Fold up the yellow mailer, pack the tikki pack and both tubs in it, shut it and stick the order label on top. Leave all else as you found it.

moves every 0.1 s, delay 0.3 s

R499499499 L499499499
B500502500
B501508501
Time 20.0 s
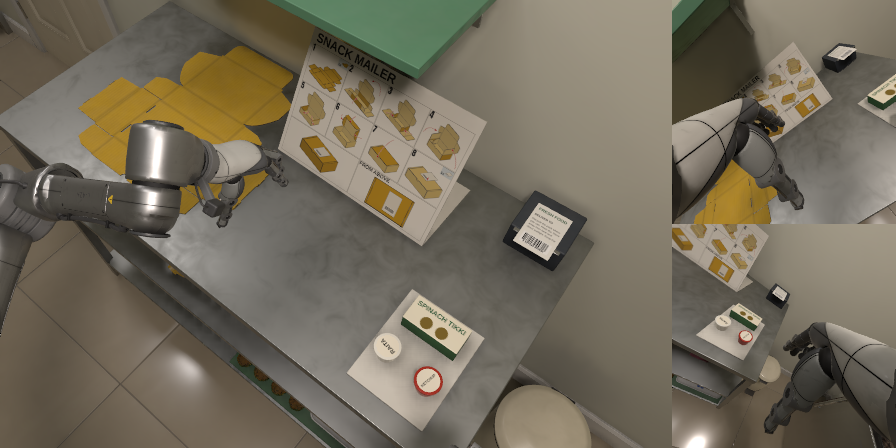C558 R533697271500600500567500574104t509490633i525612635m507613635r489613631e547684181 L468687380500600500432500426104t509510633i525388635m507387635r489387631e374681374

B502515501
B503523501
B503530502
B504538503
B505544503
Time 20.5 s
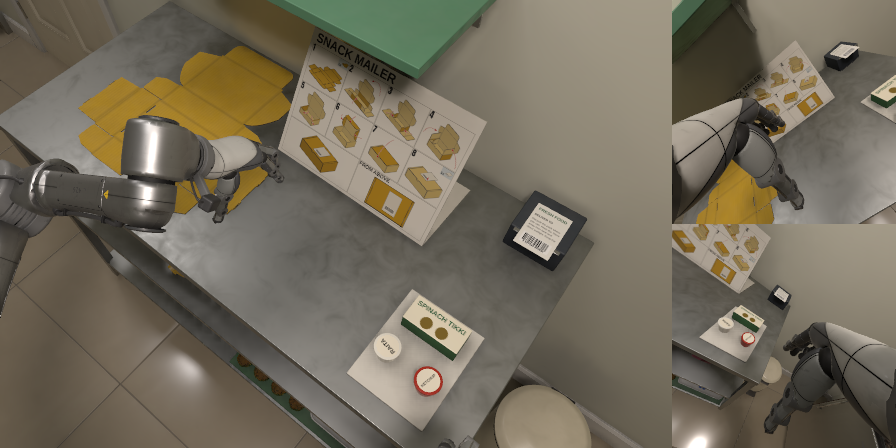C558 R531697273500600500567500574104t509490633i525612635m507613635r489613631e545684184 L466687381500600500433500426104t509510633i525388635m507387635r489387631e372681376

B506550503
B506555504
R498499501 B506559505
B507564505
B508567505
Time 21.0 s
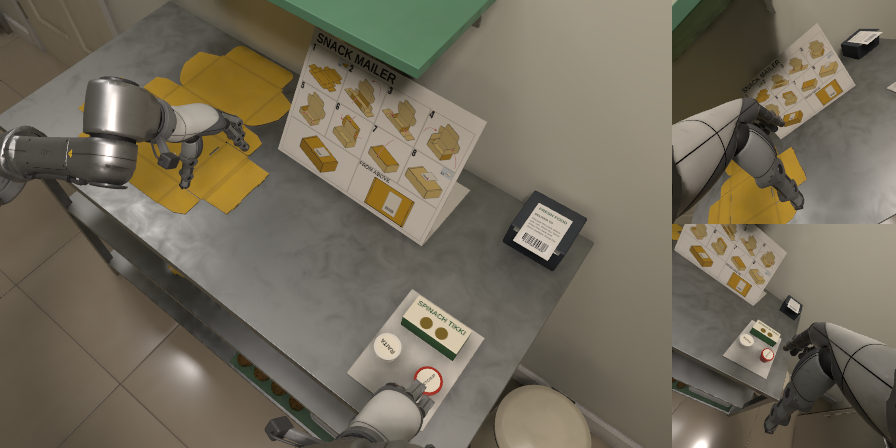C558 R514697294500600500567500575104t509490633i525612635m507613635r489613631e531684202 L448687401500600500433500425104t509510633i525388635m507387635r489387631e356681392

B508570505
L498500501 B508571505
B508571505
B507571505
B507570505
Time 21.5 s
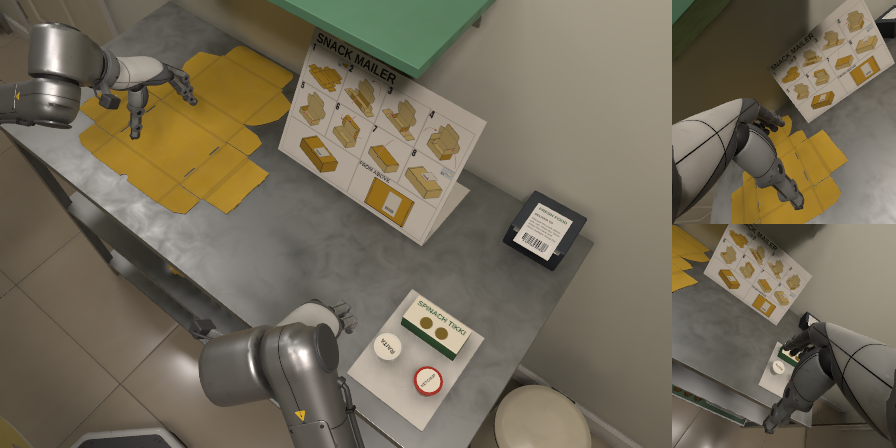C558 R491697320500600500565500576104t509490633i525612635m507613635r489613631e509684230 L423687426500600500435500424104t509510633i525388635m507387635r489387631e330681418

B508567505
B508565505
B507562504
B506557504
B506552504
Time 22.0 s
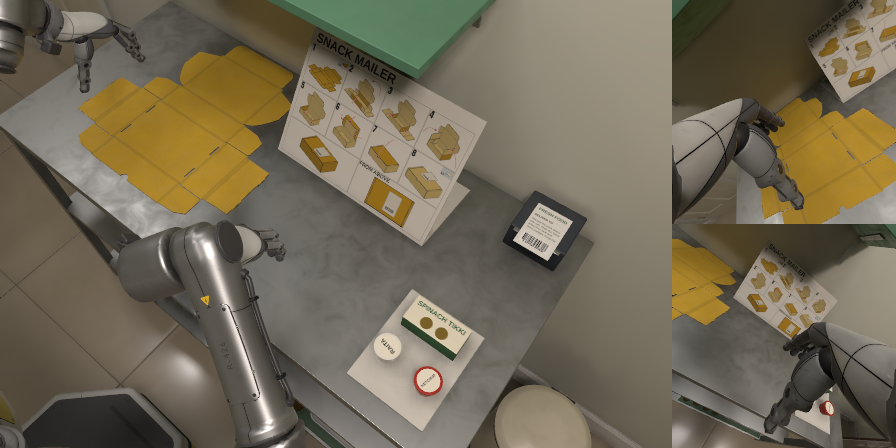C558 R461697354500600500564500577104t509490633i525612635m507613635r489613631e483684261 L391687459500600500436500423104t509510633i525388635m507387635r489387631e300681445

B505546503
B504540502
B504534503
B503527502
B502519501
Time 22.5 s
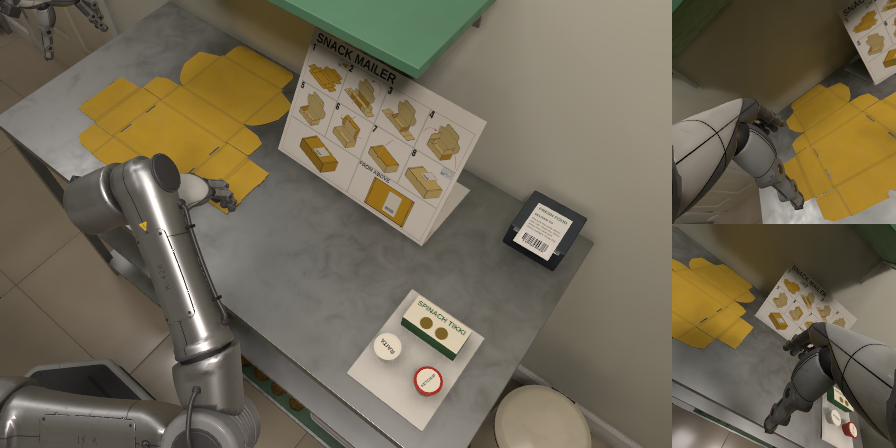C558 R440697377500600500563500578104t509490633i525612635m507613635r489613631e462684285 L368687480500600500437500422104t509510633i525388635m507387635r489387631e277681467

B501511501
hold
hold
hold
hold
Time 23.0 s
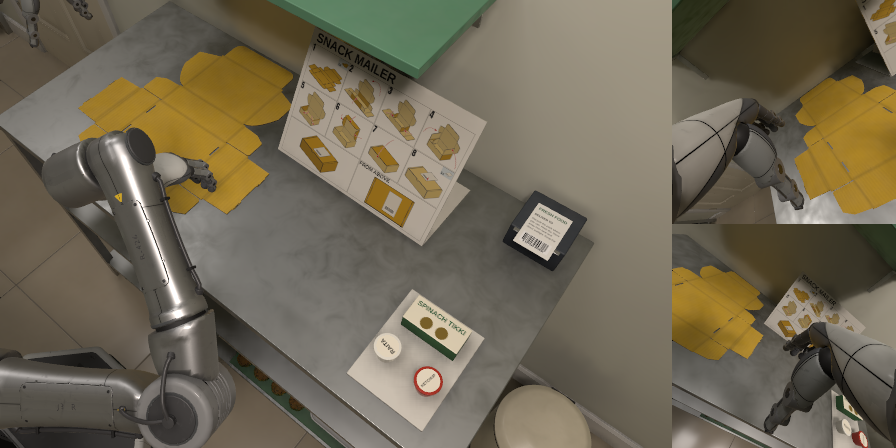C558 R432697385500600500562500578104t509490633i525612635m507613635r489613631e453684295 L359687489500600500438500422104t509510633i525388635m507387635r489387631e267681476

hold
hold
hold
hold
hold
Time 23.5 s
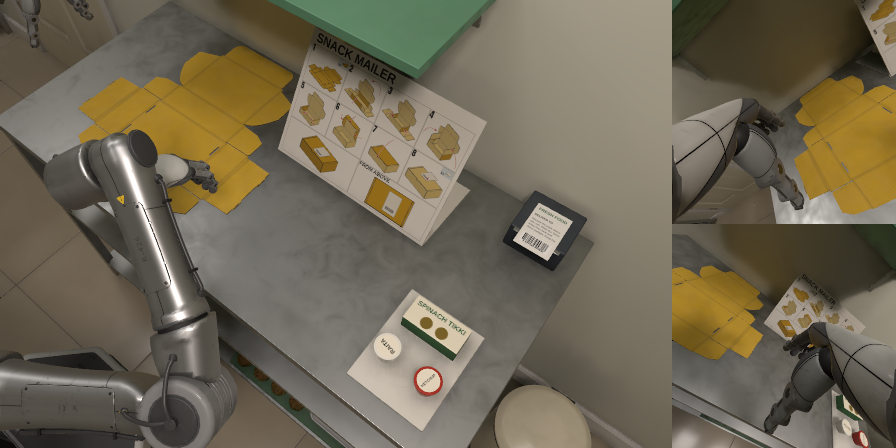C558 R432697385500600500562500578104t509490633i525612635m507613635r489613631e453684296 L360687488500600500438500422104t509510633i525388635m507387635r489387631e267681476

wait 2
Re500499500 Le501499501
R499500499e500497499 L499500499e499498501
Re500496498 Le499497501
Re500496499 Le499498501
Re500495499 Le499497501
Re500495498 Le498496501
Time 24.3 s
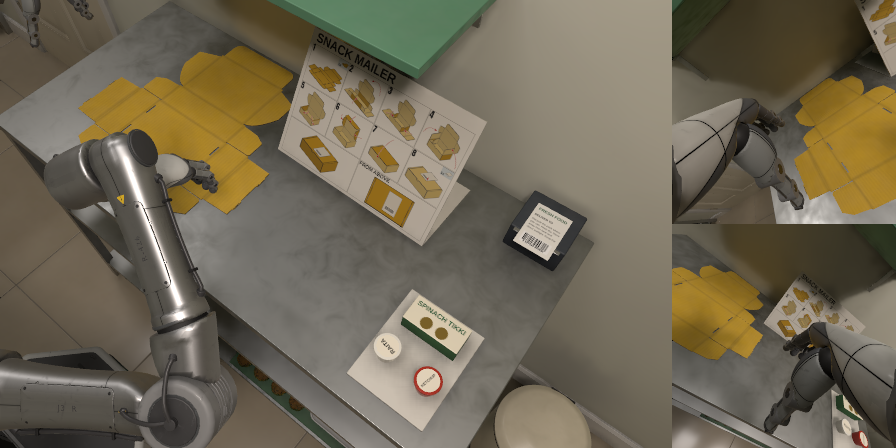C558 R433697385500600500562500578104t509490633i525612635m507613635r489613631e453683295 L360687488500600500438500422104t509510633i525388635m507387635r489387631e267681476

Re500494498 Le498495501
Re500493498 Le498495501
Re500492497 Le497494501
Re500492497 Le497494500
R499500500e500492497 Le498494500
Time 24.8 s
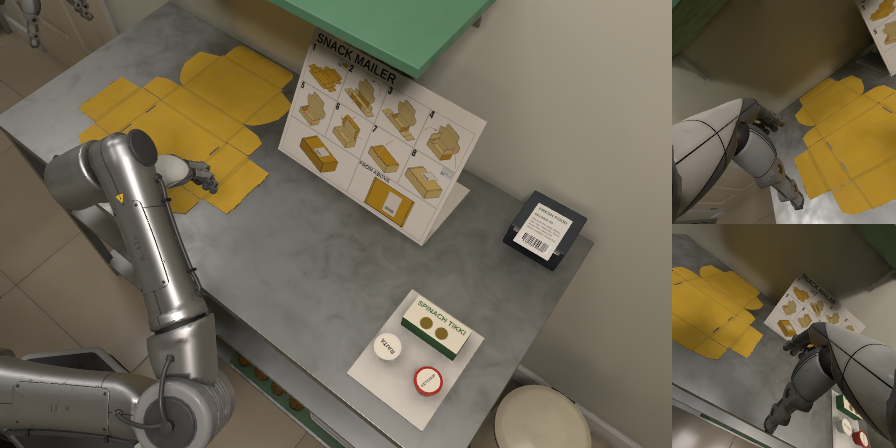C558 R432697385500600500562500578104t509490633i525612635m507613635r489613631e453679293 L360687488500600500438500422104t509510633i525388635m507387635r489387631e265678476

Re500493498 L499500500e498495501
Re500490497 Le498493500
Re500489497 Le497492500
Re500490497 Le497492499
Re500490497 Le497491499
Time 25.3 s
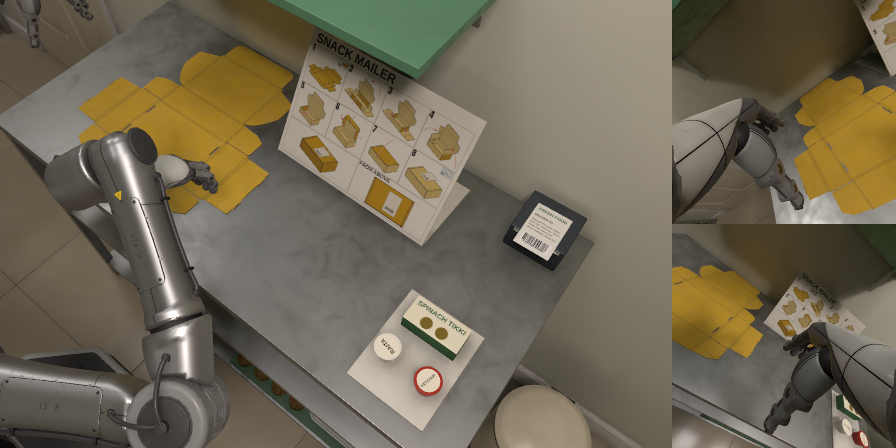C558 R432698385500600500562500578104t509490633i525612635m507613635r489613631e453674291 L360687488500600500438500422104t509510633i525388635m507387635r489387631e263674476

Re499489497 Le497492499
Re499489497 Le498492499
Re499489498 Le498491499
Re499489498 Le498491499
Re499490498 Le498492499
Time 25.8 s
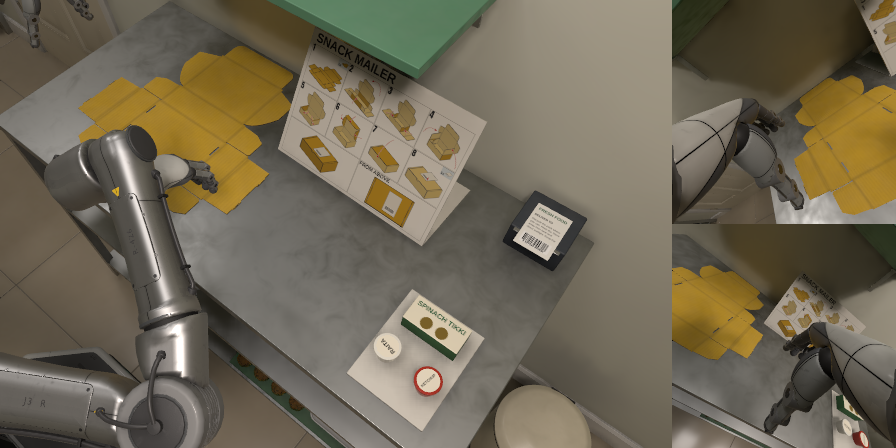C558 R432698385500600500562500578104t509490633i525612635m507613635r489613631e453668288 L360687488500600500438500422104t509510633i525388635m507387635r489387631e261669476

Re499491499 Le498493499
Re499492499 Le499493499
Re499492499 Le499493498
Re499491499 Le499492498
Re499491499 Le499492498
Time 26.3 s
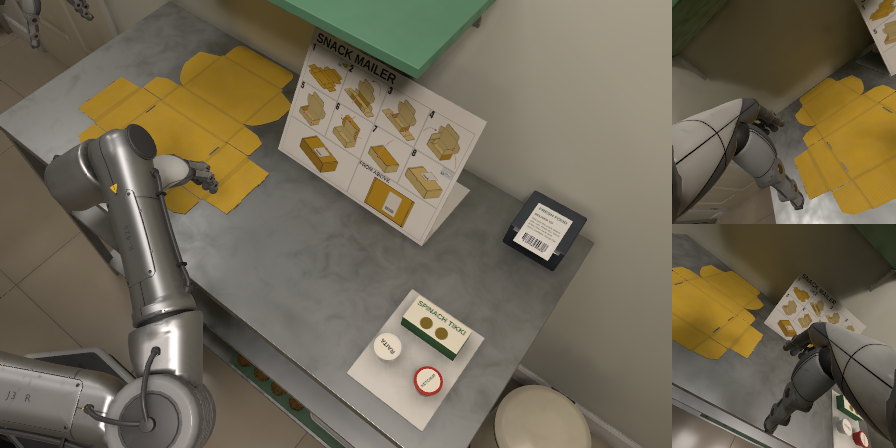C558 R432698385500600500562500578104t509490633i525612635m507613635r489613631e452661286 L360688488500600500438500422104t509510633i525388635m507387635r489387631e259664476

Re499492500 Le499493498
Re499493500 Le499493498
Re499493500 Le499493498
R499498499e498492500 Le500493498
Re498492500 Le500493497
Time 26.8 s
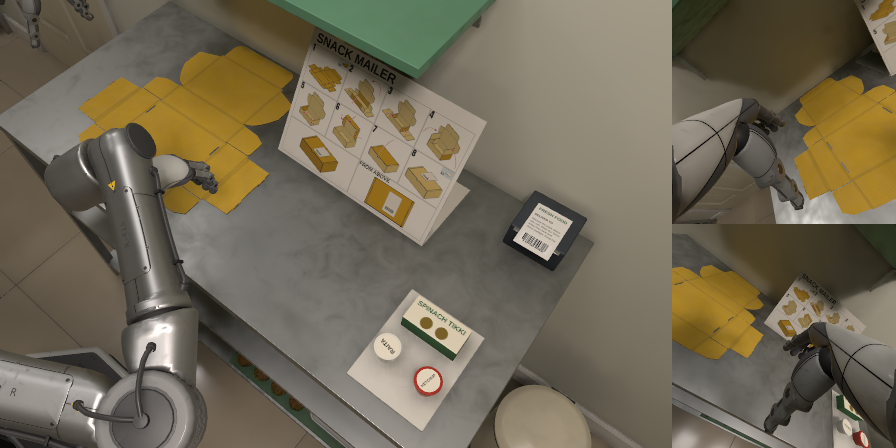C558 R432698385500600500562500578104t509490633i525612635m507613635r489613631e451656285 L360687488500600500438500422104t509510633i525388635m507387635r489387631e257659475

Re498491500 L499498499e499491497
Re498493500 Le500492498
Re499495501 Le500494498
Re499496501 Le500496498
Re499496501 Le501496498
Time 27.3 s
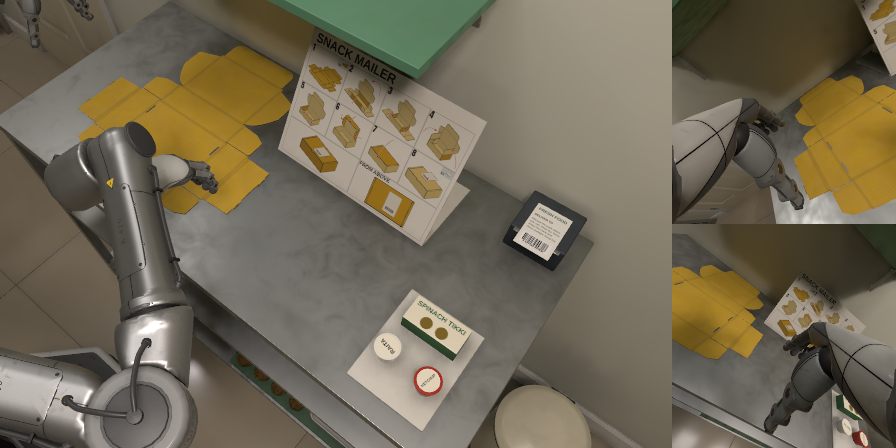C558 R432697385500600500562500578104t509490633i525612635m507613635r489613631e450651284 L360687488500600500438500422104t509510633i525388635m507387635r489387631e256655473

hold
R499498499e500499502 Le501498499
Re500498501 L498498499
hold
hold
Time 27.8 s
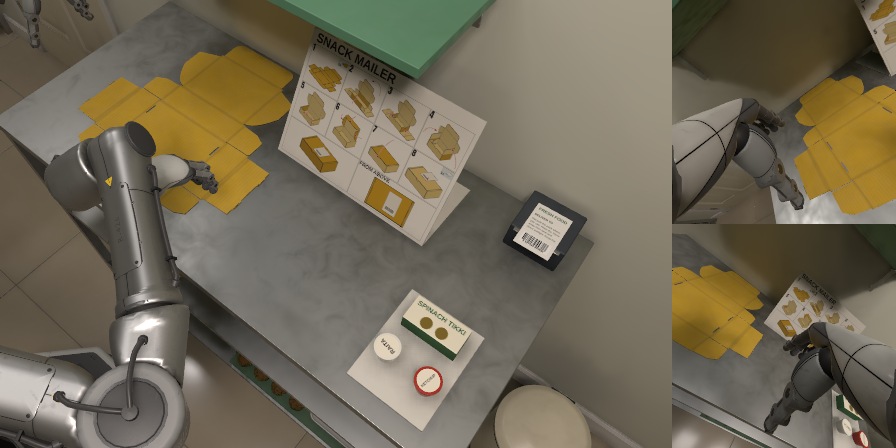C558 R432697385500600500562500578104t509490633i525612635m507613635r489613631e450648283 L360687488500600500438500422104t509510633i525388635m507387635r489387631e256652472

hold
hold
R498499500500500501500
R495501500500501503500
R490503501500503507500
R485504502501505512500e500504504
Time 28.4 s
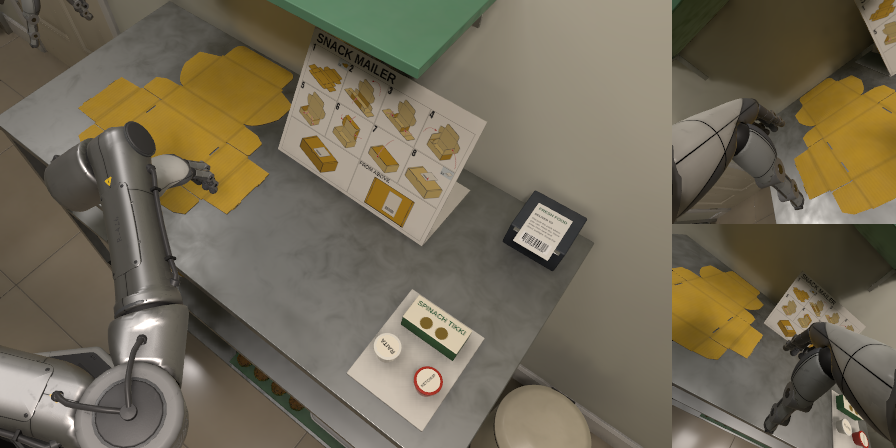C558 R432697385500600500562500578104t509490633i525612635m507613635r489613631e450647283 L360687488500600500438500422104t509510633i525388635m507387635r489387631e255652472

R480505503501507517500e500505504
R476505504501509521500e499508506
R472505506500511525500e499510507
R469502508499514529500e499511509
R466498510498517534500e499511508
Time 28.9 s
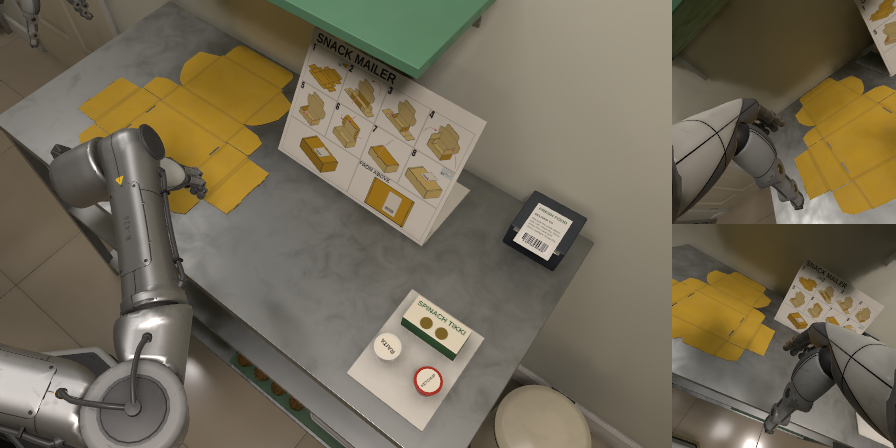C558 R424700386478598502567514573104t509490633i525612635m507613635r489613631e449649284 L360687488500600500438500422104t509510633i525388635m507387635r489387631e255651472

R465494513497520537500e498514509
R468488516495522540500e497515510
R471483520493525544500e497516510
R477479524490528546500e496517512
R486476528487529549500e495518512
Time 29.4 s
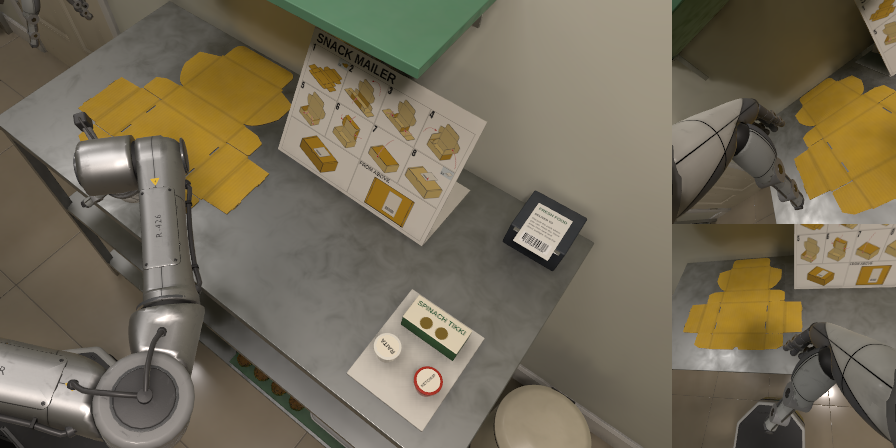C558 R407699392433574512567552553104t509490633i525612635m507613635r489613631e449655288 L360687488500600500438500422104t509510633i525388635m507387635r489387631e255651472

R496474532484530551500e495518512
R507476536480532553500e494519513
R518479538477532555500e493520513
R530485540476531557500e492520514
R539492541475530557500e492519515
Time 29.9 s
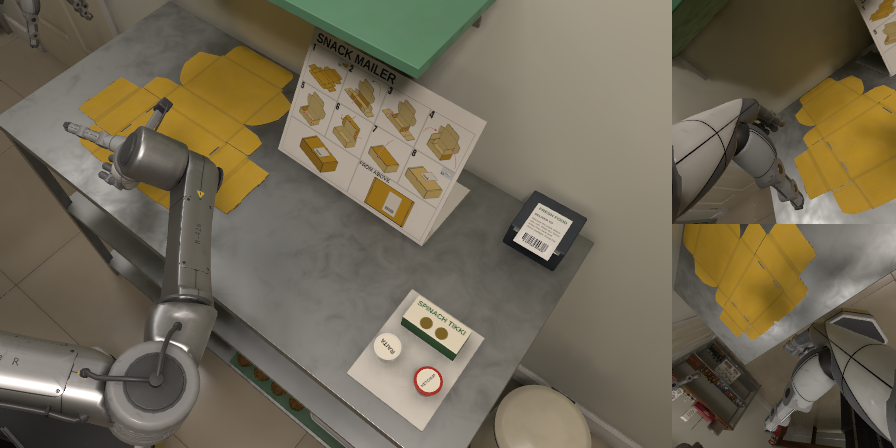C558 R396685407412507548514598512104t509490633i525612635m507613635r489613631e447663294 L360687488500600500438500422104t509510633i525388635m507387635r489387631e255651472

R548498544475530555500e493515518
R554503548477531553500e495511523
R558508552479532548500e498504528
R559515553479533543500e500498532
R557523550477533538500e501492535
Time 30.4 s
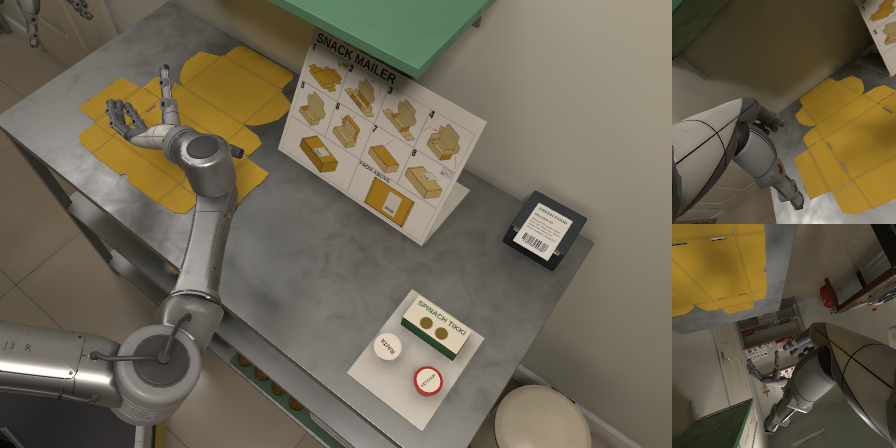C558 R420677435478475594414551493104t509490633i525612635m507613635r489613631e444672302 L360687488500600500438500422104t509510633i525388635m507387635r489387631e255651472

R552533541475532535500e501489536
R546540531474531532500e501487535 L499499499
R538545520473529530500e500485534
R530546510473527528500e499484533
R522544501473526525500e498483532
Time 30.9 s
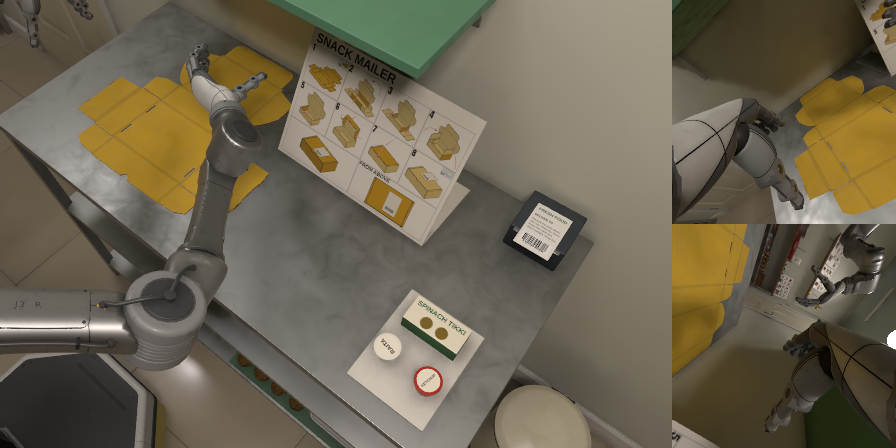C558 R454693461538524590410485542104t509490633i525612635m507613635r489613631e444669319 L360687488500600500438500422104t509510633i525388635m507387635r489387631e255651472

R513542494473524523500e497483529
R508536489475523521500e497482529
R502530485476520519500e497481527
R498524482478518516500e497482525
R495519481480516514500e496484523
